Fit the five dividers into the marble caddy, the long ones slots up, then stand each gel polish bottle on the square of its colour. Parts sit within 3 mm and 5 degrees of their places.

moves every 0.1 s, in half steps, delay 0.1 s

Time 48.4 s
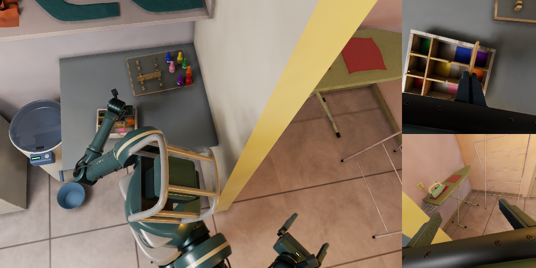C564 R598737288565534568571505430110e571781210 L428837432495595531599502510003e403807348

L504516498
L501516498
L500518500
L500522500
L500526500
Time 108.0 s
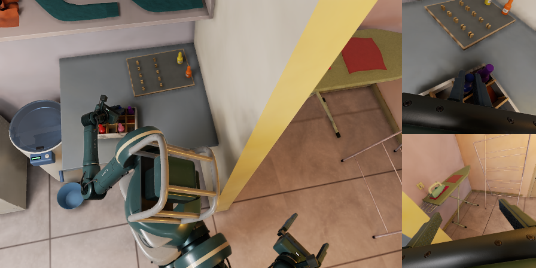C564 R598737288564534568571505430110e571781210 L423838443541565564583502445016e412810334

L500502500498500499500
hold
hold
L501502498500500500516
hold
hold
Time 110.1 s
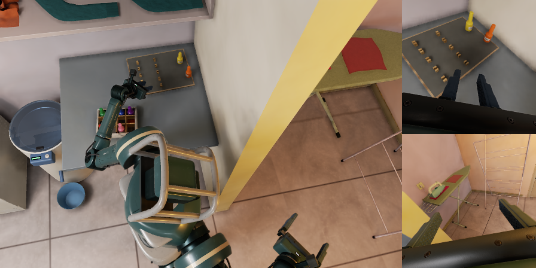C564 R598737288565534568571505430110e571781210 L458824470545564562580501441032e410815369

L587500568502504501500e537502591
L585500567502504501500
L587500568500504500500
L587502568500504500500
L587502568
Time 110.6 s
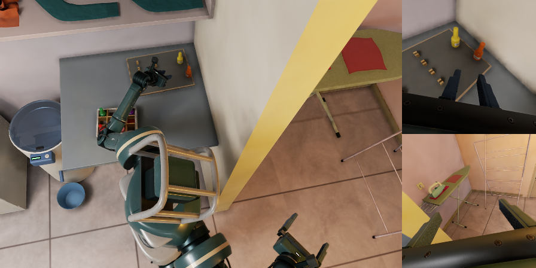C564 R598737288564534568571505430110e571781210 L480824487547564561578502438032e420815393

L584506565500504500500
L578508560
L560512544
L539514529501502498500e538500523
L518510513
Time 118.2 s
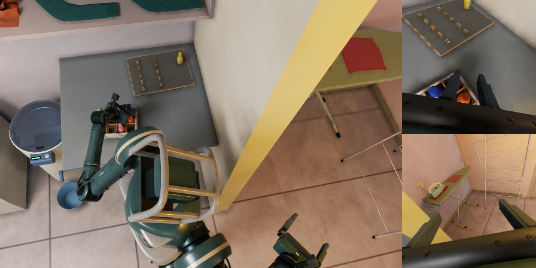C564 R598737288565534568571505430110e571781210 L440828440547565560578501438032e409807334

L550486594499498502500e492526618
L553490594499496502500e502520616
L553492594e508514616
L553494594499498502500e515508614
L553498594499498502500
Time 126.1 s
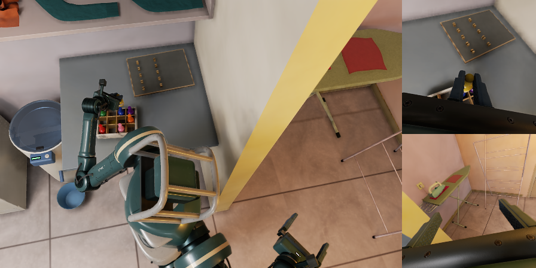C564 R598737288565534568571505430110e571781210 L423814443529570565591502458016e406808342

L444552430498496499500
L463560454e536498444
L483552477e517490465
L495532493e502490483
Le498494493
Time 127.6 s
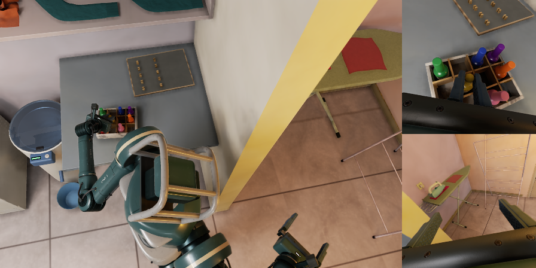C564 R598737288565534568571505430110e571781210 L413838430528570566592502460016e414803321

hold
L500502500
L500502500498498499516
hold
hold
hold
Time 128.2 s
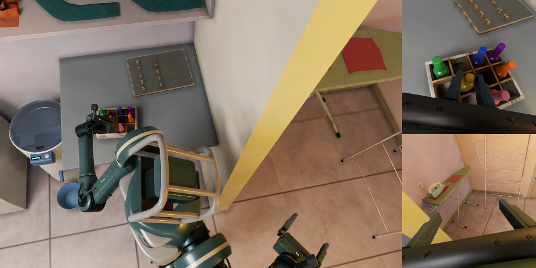C564 R598737288565534568571505430110e571781210 L413839430527570566592501461029e414803321

L500498500
L500486500e503504503
L500470500e503504503
L497446497502502501500e502506504
L491428492e502510510
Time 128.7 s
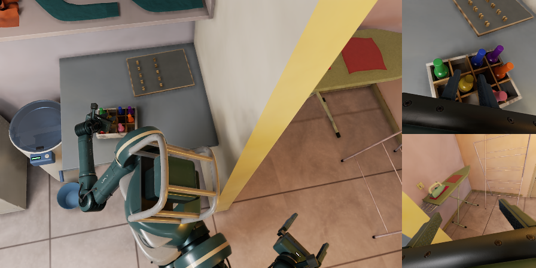C564 R598737288565534568571505430110e571781210 L412836430527570566592501461032e414804321

L476422482e499506507
L461432474e498500506
L463454476e500504506
L472472483e500502503
L487488491
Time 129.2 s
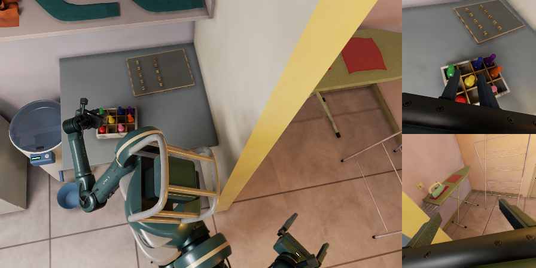C564 R598737288565534568571505430110e571781210 L406819426527570566592502460032e414805322

L494496498
hold
hold
hold
hold
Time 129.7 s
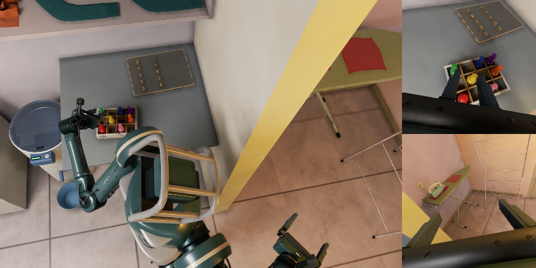C564 R598737288565534568571505430110e571781210 L404817425527570566592502460032e414805322

hold
hold
hold
hold
hold
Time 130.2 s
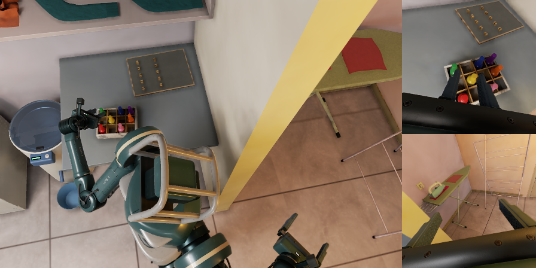C564 R598737288565534568571505430110e571781210 L404818425527570566592502460032e414805322

done
